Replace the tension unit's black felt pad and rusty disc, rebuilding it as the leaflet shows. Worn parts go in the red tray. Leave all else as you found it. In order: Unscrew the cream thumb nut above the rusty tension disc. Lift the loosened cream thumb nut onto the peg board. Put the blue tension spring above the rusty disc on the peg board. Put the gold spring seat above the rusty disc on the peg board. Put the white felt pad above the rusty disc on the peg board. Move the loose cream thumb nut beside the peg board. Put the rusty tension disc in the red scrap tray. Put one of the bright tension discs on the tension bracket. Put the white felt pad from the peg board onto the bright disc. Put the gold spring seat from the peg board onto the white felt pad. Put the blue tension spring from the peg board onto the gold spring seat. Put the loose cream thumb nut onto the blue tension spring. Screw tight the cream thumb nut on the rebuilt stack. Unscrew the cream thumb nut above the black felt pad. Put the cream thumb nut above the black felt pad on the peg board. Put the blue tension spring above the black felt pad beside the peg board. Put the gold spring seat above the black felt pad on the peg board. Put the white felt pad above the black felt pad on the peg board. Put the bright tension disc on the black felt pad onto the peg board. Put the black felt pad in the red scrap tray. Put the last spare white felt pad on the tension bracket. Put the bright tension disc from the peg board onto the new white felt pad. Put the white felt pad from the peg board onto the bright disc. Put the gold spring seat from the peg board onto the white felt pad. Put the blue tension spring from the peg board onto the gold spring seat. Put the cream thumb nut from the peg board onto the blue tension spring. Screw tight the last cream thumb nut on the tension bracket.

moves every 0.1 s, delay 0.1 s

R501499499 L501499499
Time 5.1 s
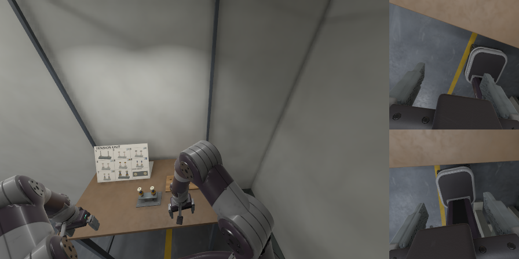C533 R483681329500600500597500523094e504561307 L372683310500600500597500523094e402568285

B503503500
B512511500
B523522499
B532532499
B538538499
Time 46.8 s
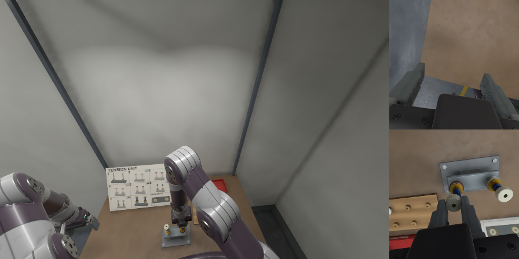C533 R484699324501600501401501489025e492573315 L372683310501600500597500523094e401567285

R518500515500552500500
R519504518501554500500
R519509517501554500500
R519511516501554499500
R518514515501554499500
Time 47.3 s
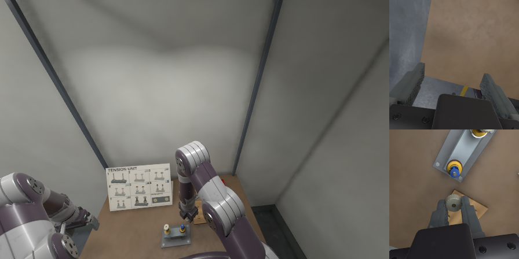C533 R492700331500600500432500574025e499574323 L372683310501600500597500523094e401567285

R518516514501554499500
R517517513501553499500
R516518512501553499500
R515520511501554499500
R515521510501554499500
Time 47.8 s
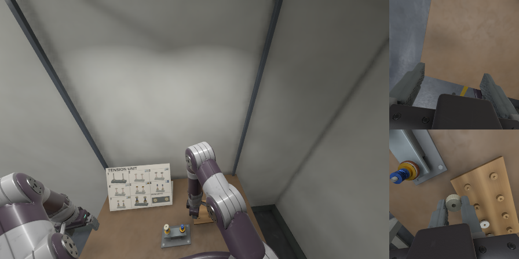C533 R501709339500600500525500597025e506582332 L372683310501600500597500523094e401567285

R513520509501554500500
R511517508501553500500
R508513505501548500500
R505509503501539500500
R503504502501525501500
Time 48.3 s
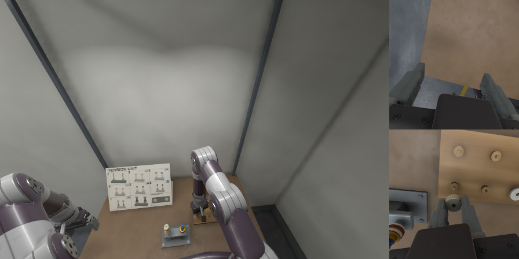C533 R506719344501600499594499533025e510592337 L372683310501600500597500523094e401567285

R502501500501511501500e516508467
Re514507468 Le500500501
hold
hold
hold
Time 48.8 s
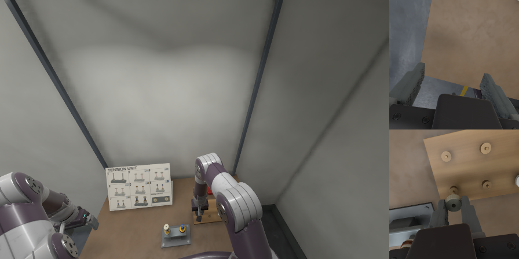C533 R507719346500600501599500511025e514595330 L372682310500600500597500523094e401566285

R501501499
R502510497
R503519494500499500500
R503519495
R502513497
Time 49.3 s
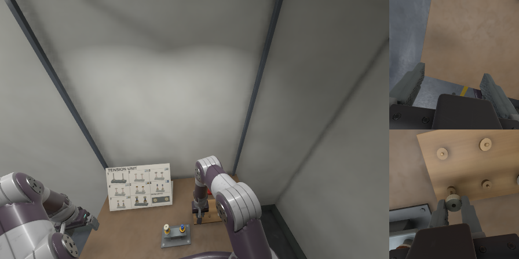C533 R507724344501600500599499511025e514599330 L372683310501600500597500523094e401566285

R501509499
R501507499
R501507499
R501509500500500501515
R501509500499500500511
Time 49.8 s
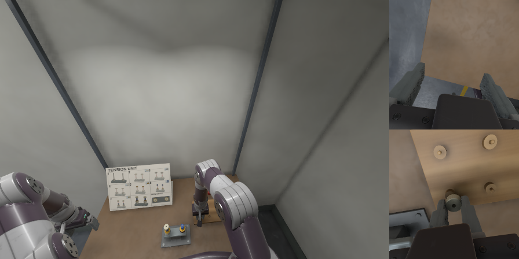C533 R508729344501600501599499511025e513604332 L372683311501600500597500523094e401567286

R500505500499500500500
hold
R501498498
hold
hold
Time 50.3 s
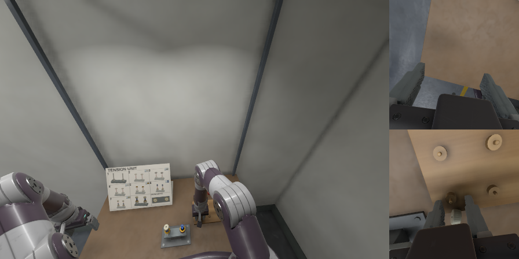C533 R507731344500600500599500511036e513606332 L372683310501600500597500523094e401566285

hold
hold
hold
hold
hold
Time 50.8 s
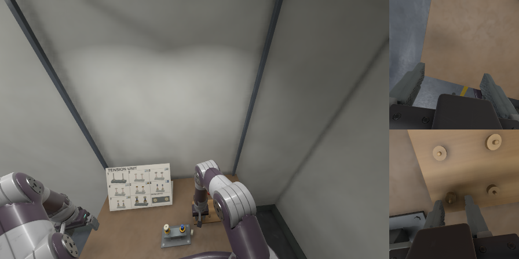C533 R507731344500600500599500511036e513606332 L372683310501600500597500523094e401566285

hold
R501491499
R501481499
R498472497
R493466493500500500497
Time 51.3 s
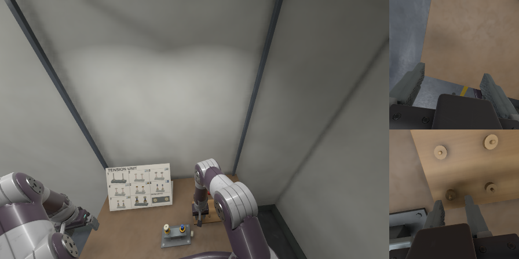C533 R507727344500600500599500511036e513602331 L372683310501600500597500523094e401566285

R486460488
R481458483
R476460478
R471465475500500500497
R467474472
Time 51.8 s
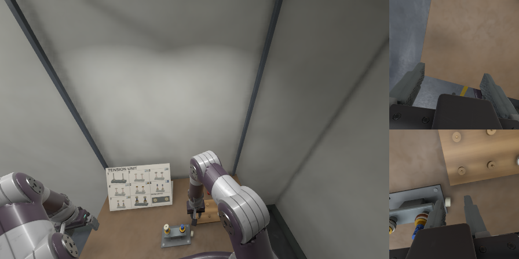C533 R499707337500600501599500511033e509583321 L372683310501600500597500523094e401566285

R466484471
R472495476
R480504482
R490505490
hold
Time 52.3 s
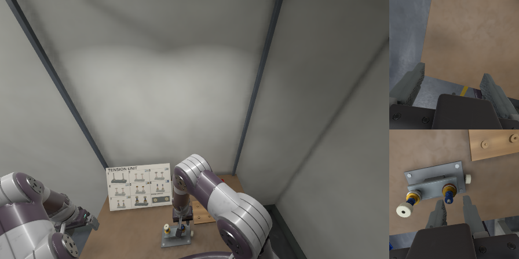C533 R484701324501600501599499511030e499577310 L372683311501600500597500523094e401566286

hold
R501500499
R501502499
R500510499
R500519500
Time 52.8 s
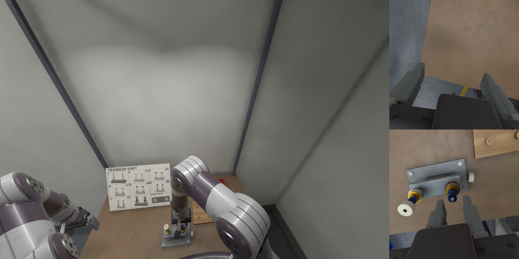C533 R483702323500600501599500511030e497578309 L372683310501600500597500523094e401566285

R500521500
R501517500
R501509499
hold
hold
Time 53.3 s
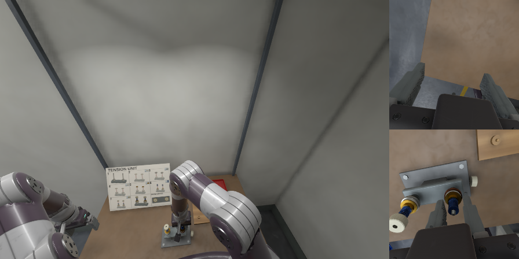C533 R483711323500600500599500511030e495586312 L372683310501600500597500523094e401566285

R501499499500500500479
hold
hold
hold
hold
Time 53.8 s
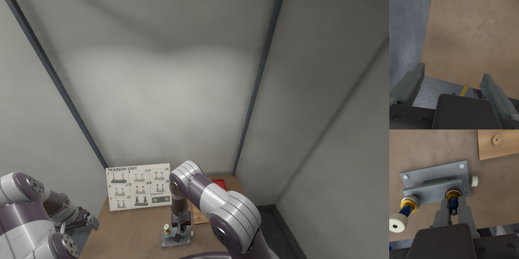C533 R482711323500600500599500511015e495586312 L372683310501600500597500523094e401566285

hold
R502490499
R502480499
R502472500
R503470502
R509477512
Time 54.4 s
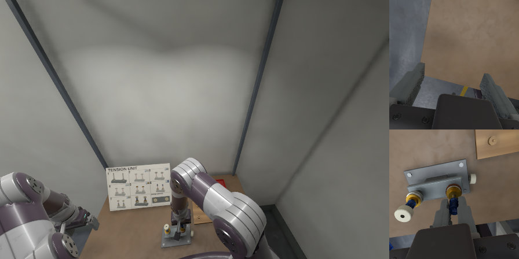C533 R483703323500600500599500511015e497579310 L372683310501600500597499523094e401566285

R515488524
R520502533
R522513538500500500500
R524520538
R524523536
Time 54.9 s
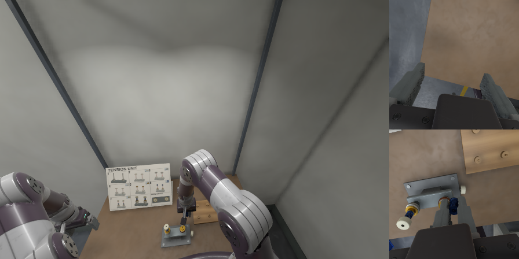C533 R490700337500600499599500511015e505578317 L372683311501600500597500523094e401567285

R522525534
R521527533
R521529532
R519529530
R515524523
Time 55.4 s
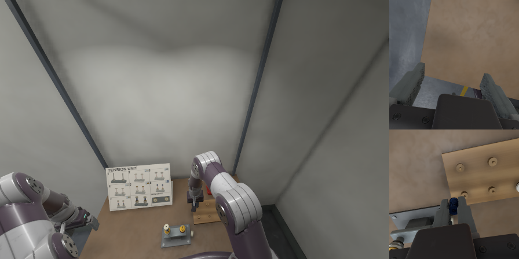C533 R501714355500600499599500511015e513593331 L372683310501600500597500523094e401566285

R510518515
R506509507
hold
hold
hold
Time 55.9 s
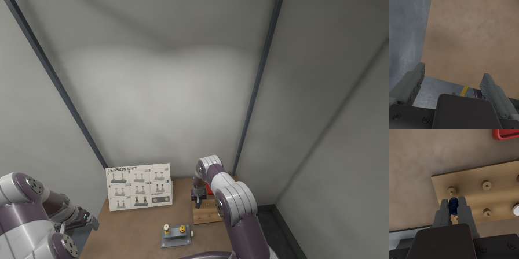C533 R505722362500600500599500511015e516601335 L372683310501600500597500523094e401566285

R499504501
R498509502
R499511501
R500511500
R501509499
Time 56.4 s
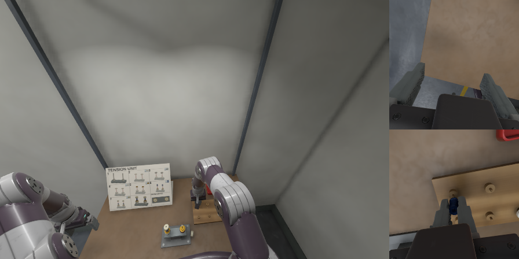C533 R504725363500600500599500511015e515605336 L372683310501600500597500523094e401566285

R501507500
R501506499
R501506499500500500515
R501504500500500500511
hold
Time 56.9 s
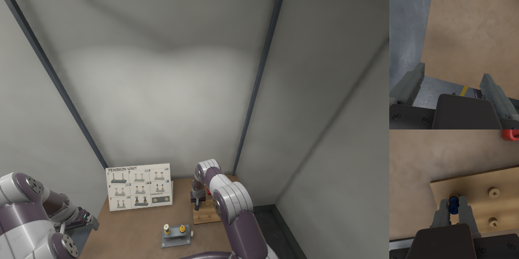C533 R504729363500600500599500511031e515609336 L372683310501600500597500523094e401566285

R501499499
hold
hold
hold
R501486500
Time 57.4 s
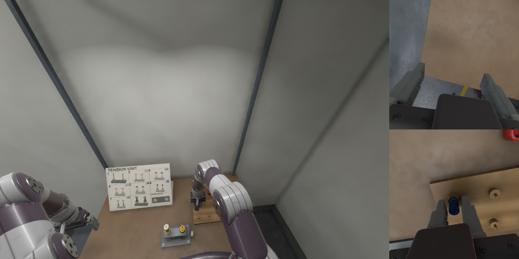C533 R504730363500600500599500511026e515609336 L372683310501600500597500523094e401566285

R500473498
R495464489
R489461478500500500503
R484461468
R480465461
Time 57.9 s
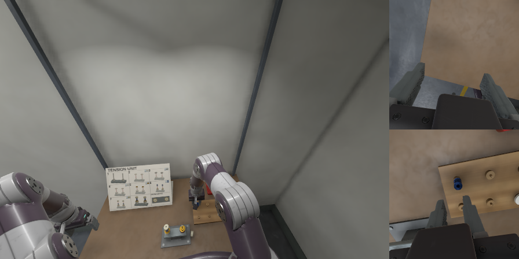C533 R501714357500600501599500511029e513596332 L372683310501600500597500523094e401566285

R477471456
R475475454499500500505
R474481452
R475488452
R480496460
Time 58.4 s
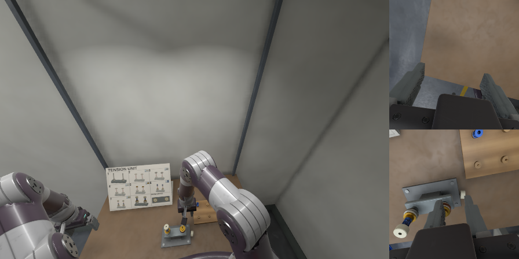C533 R488701334501600501599499511034e504579317 L372683310501600500597500523094e401567285

R486501470
R493502483
hold
hold
R501499499
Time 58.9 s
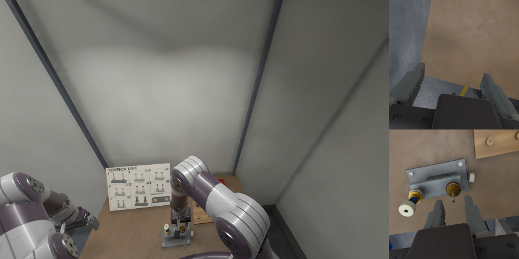C533 R483701324500600500599500511034e498578309 L372683311501600500597500523094e401566285

hold
hold
hold
R500499499
hold
hold
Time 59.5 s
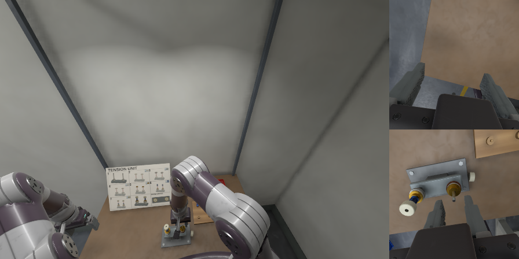C533 R482701323500600500599500511034e498578309 L372683310501600500597500523094e401566285

hold
R501508500
R501517500
R501523500
R501524499
R501519499
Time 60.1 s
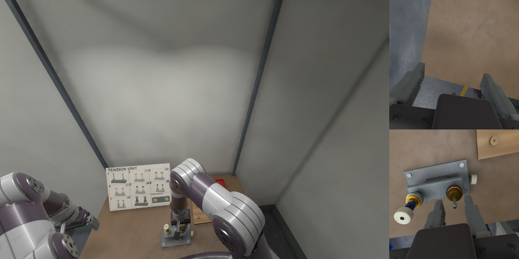C533 R482708324501600500599499511034e495583311 L372683311501600500597500523094e401566285

R501512499
R501506499
hold
hold
R501499499500500501479
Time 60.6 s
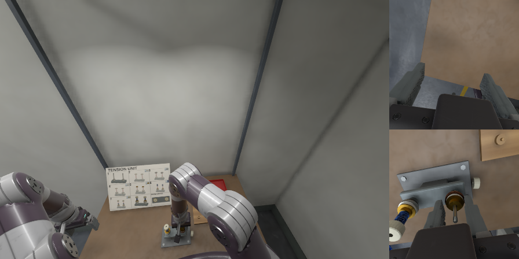C533 R482714323500600500599500511034e494589313 L372683310501600500597500523094e401566285

hold
R502499500500500500500
hold
R501499499
R501499499500500500493
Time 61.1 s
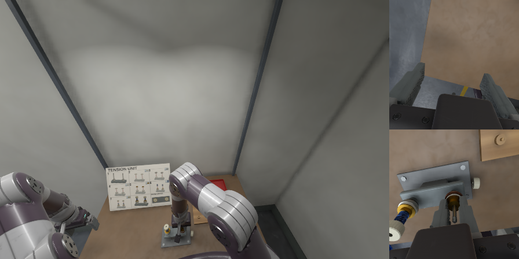C533 R482714323500600500599500511019e494589313 L372683310501600500597500523094e401566285

R501499499500500500504
hold
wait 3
R501488500
R501476500
R501467499
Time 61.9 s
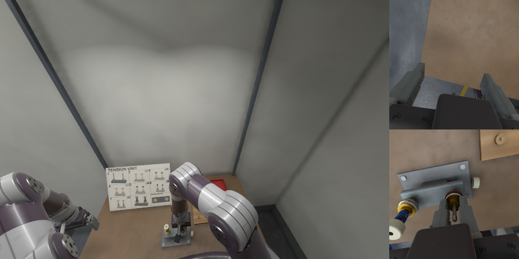C533 R482712323500600500599500511019e494587312 L372683310501600500597500523094e401566285

R503465501
R518475509
R534491518
R544507524
R547517526
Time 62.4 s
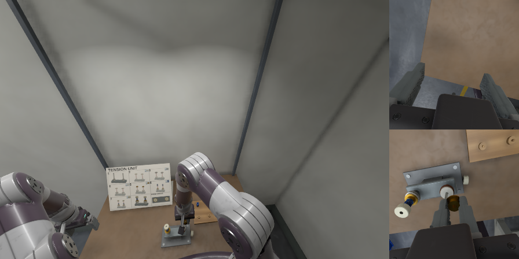C533 R489699328500600500599500511019e503576313 L372683311501600500597499523094e401567286

R547523525
R546525524
R546527523
R544527523501500500500
R537522519
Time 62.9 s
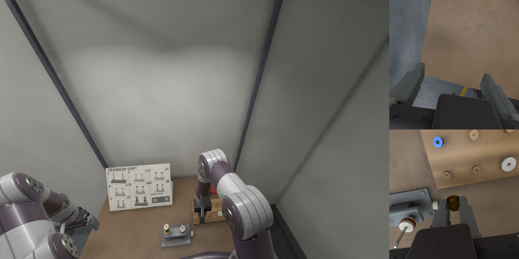C533 R512711341500600499599500511019e518586327 L372683310501600500597500523094e401566285

R527516513
R515509506
hold
hold
hold
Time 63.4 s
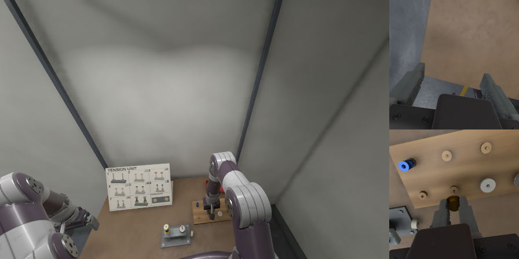C533 R523719348500600500599500511019e527594333 L372683310500600500597500523094e401566285

R501508499
R501516499
R501520499
R501519500
R501514499
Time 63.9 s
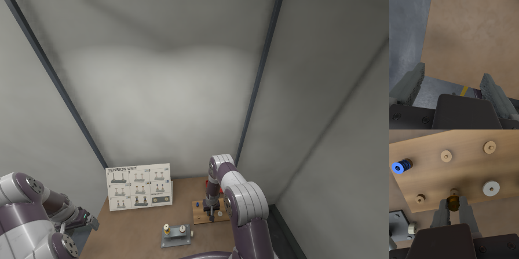C533 R523725348500600500599500511019e527599334 L372683310500600500597500523094e401566285

R501509499
R501507499
R501506499500500500515
R501504499500500500511
hold
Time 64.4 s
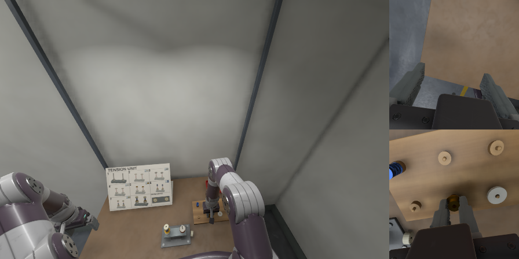C533 R524731348500600500599500511021e527605336 L372683310501600500597500523094e401566285

hold
hold
hold
R501491499
R500483499
R495475497
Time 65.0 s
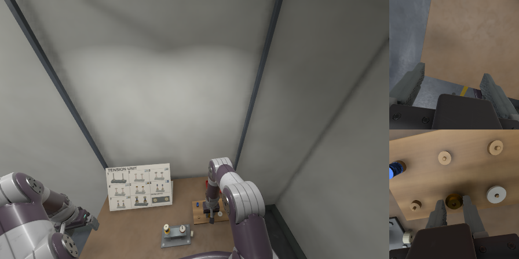C533 R524729348500600500599500511030e527604335 L372683310501600500597500523094e401566285

R489469493500500500505
R479465487
R471465482500500500504
R465467479
R462470477499500500505
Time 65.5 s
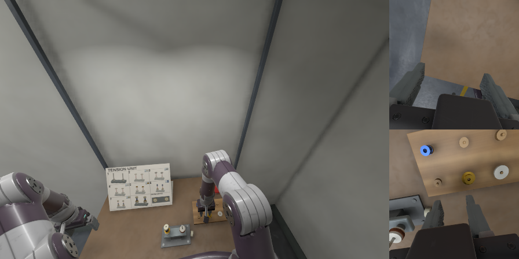C533 R513712342500600501599500511039e520588329 L372683310501600500597500523094e401566285

R460475476
R458479475
R457485474
R458491474
R465497479
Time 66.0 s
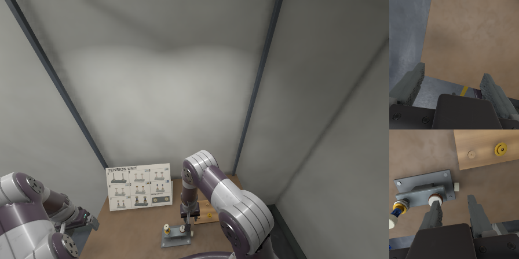C533 R491701329501600500599499511044e505577315 L372683310501600500597500523094e401567285

R475501485
R487501492
R496500497500500501500
hold
hold
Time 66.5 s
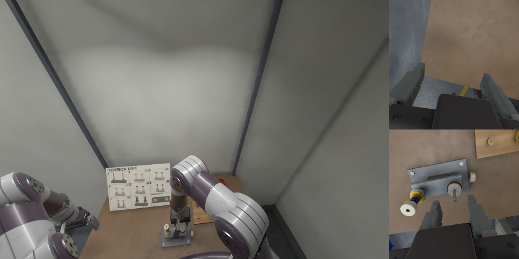C533 R482701324500600500599500511044e497577309 L372683311501600500597500523094e401566285

R502509499
R502519499
R502526499
R501528499
R502523499
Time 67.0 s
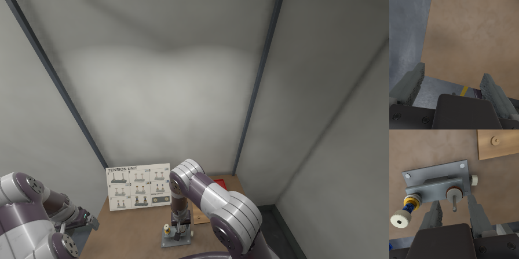C533 R482710324500600500599500511044e495584312 L372683311501600500597500523094e401566285

R501515499
R501507499
hold
hold
R501499499500500500479
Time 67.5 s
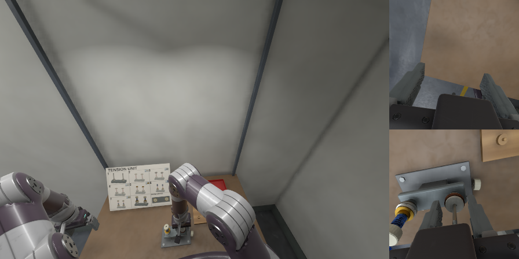C533 R482716324500600500599500511044e493591314 L372683310501600500597500523094e401566285

hold
hold
hold
R502499499500500500493
R502499499500500500504
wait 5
R501487500
